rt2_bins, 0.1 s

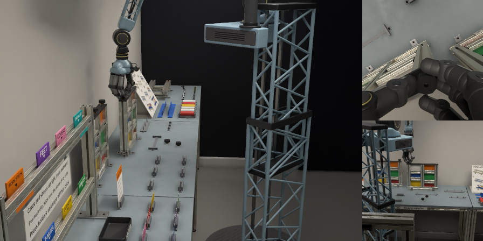R 549 409 1105, -1 0 -100, -18 98 0, 24, tips 0 -20 174, 30 6 172, 0 28 179, -30 6 172. Base. Camera -1247 1716 1621, 70 -66 -28, -69 -73 1

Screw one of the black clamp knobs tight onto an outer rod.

0 128 127 128 127 128 89 239 128 128 128 128 128 128 128 128 128 128 128 128 128 128 128
